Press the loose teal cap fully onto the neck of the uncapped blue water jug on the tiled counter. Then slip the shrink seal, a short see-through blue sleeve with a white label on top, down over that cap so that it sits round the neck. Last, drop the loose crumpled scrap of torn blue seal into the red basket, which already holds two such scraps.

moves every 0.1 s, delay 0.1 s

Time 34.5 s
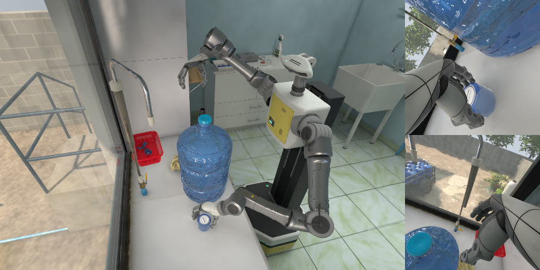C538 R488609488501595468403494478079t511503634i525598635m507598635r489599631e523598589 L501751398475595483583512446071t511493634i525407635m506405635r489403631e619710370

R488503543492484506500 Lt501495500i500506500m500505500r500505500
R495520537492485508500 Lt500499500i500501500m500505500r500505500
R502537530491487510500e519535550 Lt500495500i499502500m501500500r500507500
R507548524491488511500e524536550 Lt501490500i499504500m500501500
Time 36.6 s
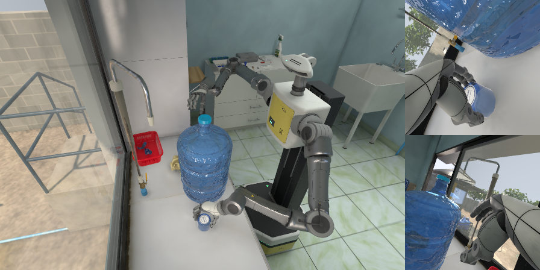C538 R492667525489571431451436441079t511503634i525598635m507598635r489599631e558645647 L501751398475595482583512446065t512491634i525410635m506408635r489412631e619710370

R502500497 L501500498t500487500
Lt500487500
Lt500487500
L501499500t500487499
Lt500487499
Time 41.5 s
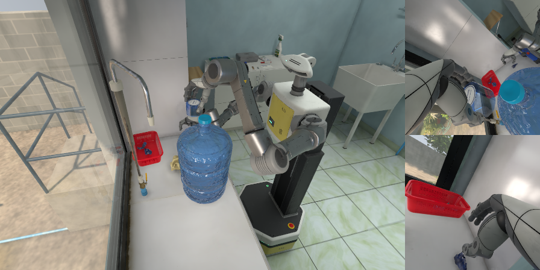C538 R469730557455589495413458526052t513517634i526584636m507585635r489543572e566719621 L491614450469595499541512410065t512491634i525410635m506408636r489413631e557631383

L502497504t499487500
Lt499487500
Lt499487499
R501499500 Lt499487499
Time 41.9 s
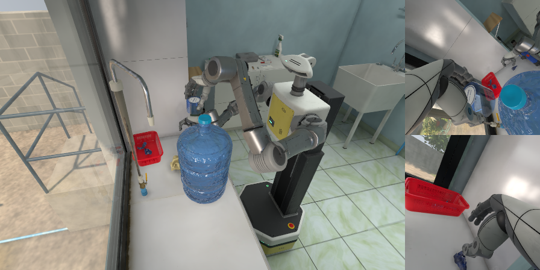C538 R468730557455589496414458527052t513517634i526584636m507585635r489543572e566720620 L492613452469595499540512409065t512491634i525410635m506408636r489413631e556630384

Lt499487499
R501499500500501500500 Lt499487499
R501499501 Lt499487499
Lt499487499
Lt499487499
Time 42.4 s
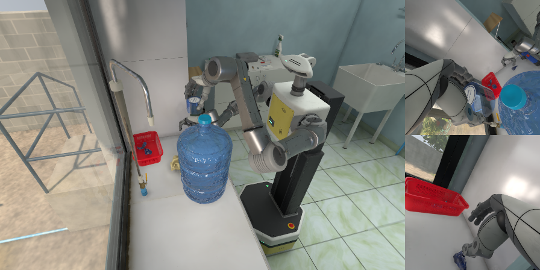C538 R468730558455589496414458528052t513517634i526584636m507585635r489543572e566720620 L492613452469595499540512409065t512491634i525410635m506408636r489413631e556630384

Lt499487499
Lt499487499
L503500500t499487499
R500500500500501499500 L506502502501501499500t499487499
R499502501500502498500 L511506504501501497500t499487499
R498506502499503497500 L517511507502500494500t499487499
R498509503499504495500 L520515509503500493500t499487499
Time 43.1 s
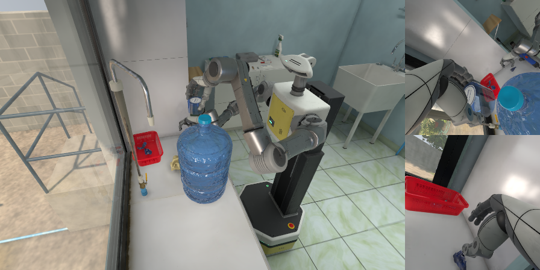C538 R468731558456590497414459529052t513517634i526584636m507585635r489543572e565720620 L494615453471596500540512409065t512491634i525410635m506408636r489413631e556631384

R497511504499505494500 L518516508503500494500t499487499
R496511504499506493500 L512515505503500495500t499487499
R496512505498507493500 L507512502t499487499
R496511505498507493500 L503508501t499487499
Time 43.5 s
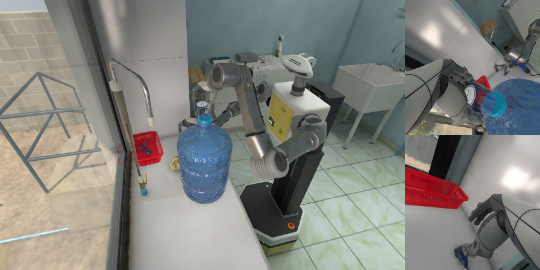C538 R467736560464593498413467536052t513517634i526584636m507585635r489543572e563721617 L500621456479598504541512410065t512491634i525410635m506408636r489413631e558635381

R497512505499506493500 L502507500t499487499
R497512505499506493500 L502507500t499487499m499504499
R496512505499506494500e491500492 L501506500t499487499
R496511504499506494500 L501504500t499487500
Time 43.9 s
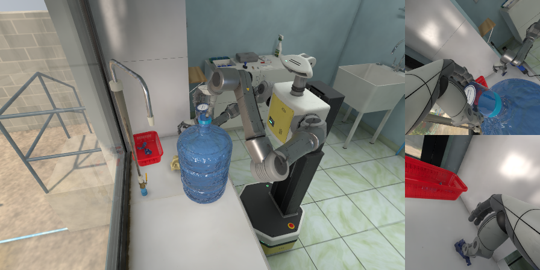C538 R465741562473596498413477544052t513517634i526584636m507585635r489543572e561723613 L501625457480598504541512410065t512491634i525410635m506408635r489413631e558637380

R497511504499506494500 L502503500t499487500
R498509504499505494500 L504502501t499487500
R498506503499504496500 L505501501499500502500t499487499m500503500
R499503502499502498500 L506502502498500504500t499487499
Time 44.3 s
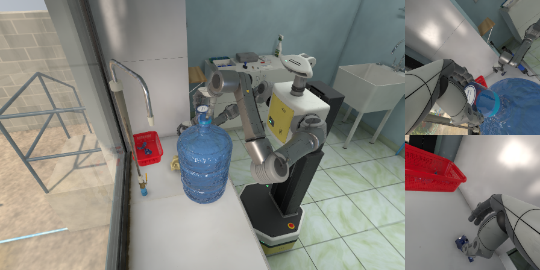C538 R464747564482598498416485552052t513517634i526584636m507585635r489543572e558723610 L501627457480598505541513410065t512491634i525410635m506408635r489413631e558639380

R500501501500501499500 L506503502497500506500t498487499
R501500500 L505504502497500506500t498487499
L504505501497500505500t498487499
L503506500498500504500t498487499
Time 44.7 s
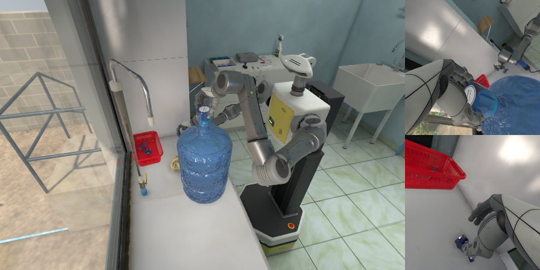C538 R463748564484599498417487554052t513517634i526584636m507585635r489543572e557723609 L502628458473596501540512409065t512491634i525410635m506408635r489413631e559639379

L502506500499500503500t498487499
L501506500t498487499
Lt498487499
Lt498487499
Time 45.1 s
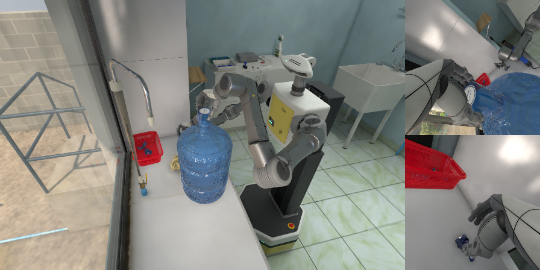C538 R463748564484599498417487554052t513517634i526584636m507585635r489543572e558723609 L503631458469595499540512409065t512491634i525410635m506408635r489413631e560641378

Lt498487499
Lt498487499
R501500500t500498500i500502500m500502500 L501500499t498487499
R501504500 L501504499t498487499
R502509500499500500500 L502509500t497487499
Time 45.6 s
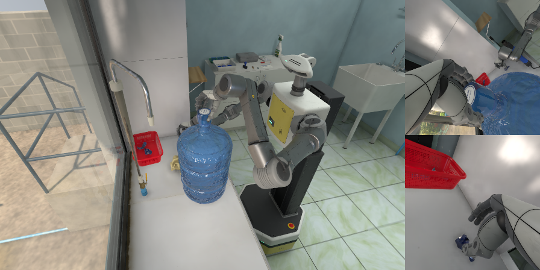C538 R463748564484599498417487554053t513516634i526585636m507586635r489543572e558723609 L502631457469595499540512409065t512491634i525410635m506408635r489413631e560642378

R502513500 L502512500t497487499
R502514500 L501513500t497487499
R501510499500501500500 L501510500t497487499
R501507499 L501507500t497487499
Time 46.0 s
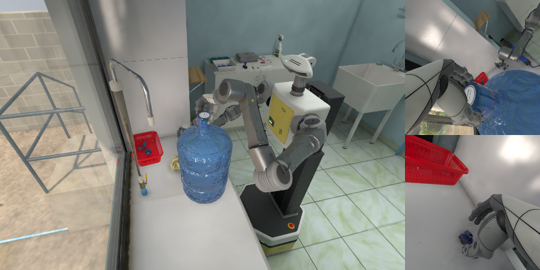C538 R464754564484599498417488554055t513515634i526586636m507586635r489543572e560725608 L502636458469595499540512409065t512491634i525410635m506408635r489413631e561645377

R501505500 L502505500t497487499
R502504500 L502504500t497487499
Lt497487499
Lt497487499m501504500
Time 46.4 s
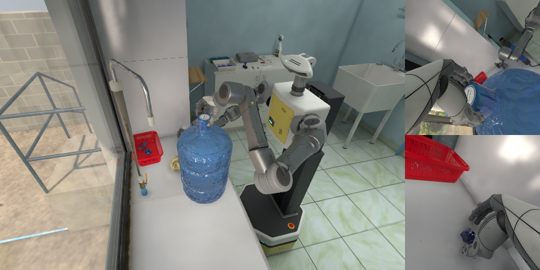C538 R464756564484599498417488555055t513515634i526586636m507586635r489543572e560726608 L503638458469595499540512409065t512491634i525410635m506408635r489413631e562647376

Lt497487499
Lt497487499
Rt500502500i500498500m500498500 Lt498491500i500505500m500503500
Rt501506500i500494500m500495500 Lt499497500i500501500m500501500r500501500
Rt501509500i500491500m500492500 L501500499t500501500i500499500m500499500r500499500
Rt502511500i500490500m500490500
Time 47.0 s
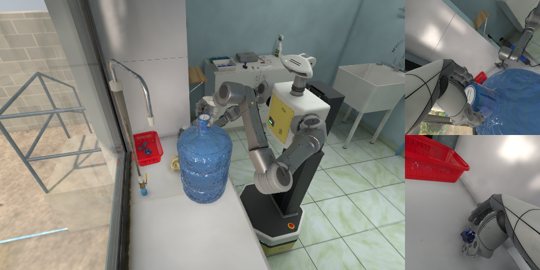C538 R464756564484599498417488554048t513519634i526582636m507583635r489543572e560726608 L503638458469595499540512409067t512492634i525410635m507408636r489413631e562647376

Rt502510500i500489500m500489500 Li500499500m500499500r500498500
Rt502509500i500489500m500489500 Lt500501500i500499500m500499500
Rt501508500i500494500m500495500 Lt499503500i500496500m500496500r500496500
Rt500499500i500499500m500499500 Lt499507500i499492500m500493500r500491500
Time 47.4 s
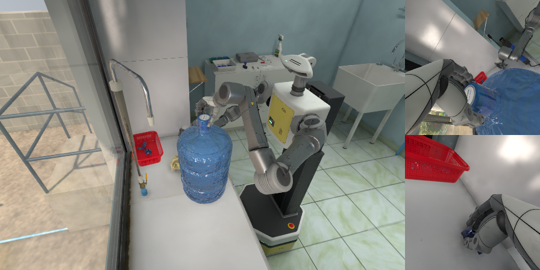C538 R464756564484599498417488554024t515530634i526569636m507571636r489543572e560726608 L502639457469595499540512409070t511493634i525408635m507406636r489411632e562647376

R501500500t500502499i499499499m500499499r500500498 Lt499508500i499490500m500491500r500486500
Rt500502499i499498499m500498499r500500497 Lt499509500i500489500m500490500r500486500
Rt500505499i499496499m500496499r500500497 Li500493500m500494500
Rr500500497
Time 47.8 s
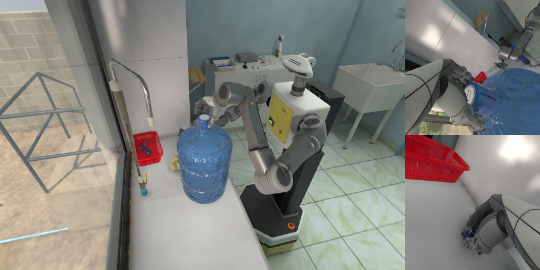C538 R464756564484599498417488554024t515530634i525569635m507571635r489544569e560726608 L502639457469595499540512409092t510503634i525395636m507395636r489395632e562647376

Rr500501497
R501500500
R500501500
L501500501
R501501500
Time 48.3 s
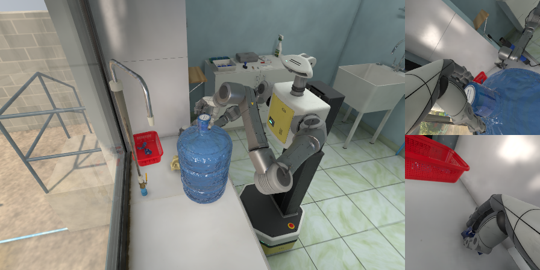C538 R464756564484599498417488554024t515529634i525568635m507570635r489544566e560726608 L503639457469595499540512409095t509505634i525393636m507394636r489393632e562647376

L501498500
L502492500
Rt500505499i500498500 L503481500
R501502500 L505472500
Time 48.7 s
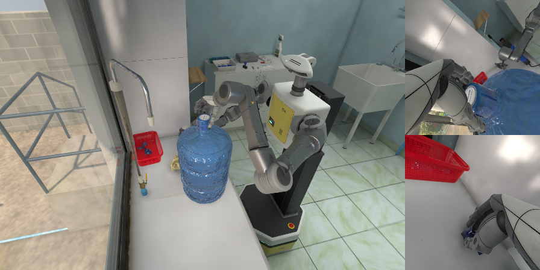C538 R464756564484599498417488554024t515529634i525568635m507570635r489545566e560726608 L503637457469595499540512409095t509505634i525393636m507394636r489393632e562646376

L507466497500499500500
L510467490500497500500
L515475476500492500500
L520484463500488500500
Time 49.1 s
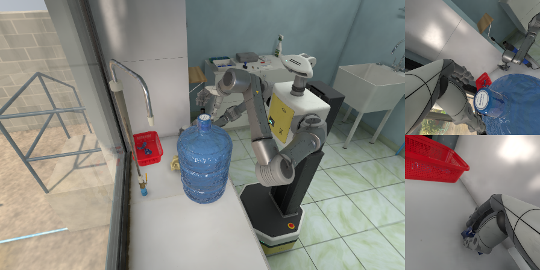C538 R464756564484599498417488554024t515529634i526567636m507570635r489545566e560726608 L506624455469595498543512410095t510505634i525393636m507394636r489393632e562638377

R501502500 L523491455500486500500
L524492452500485500500
L524493452500485500500
L523494455499486499500
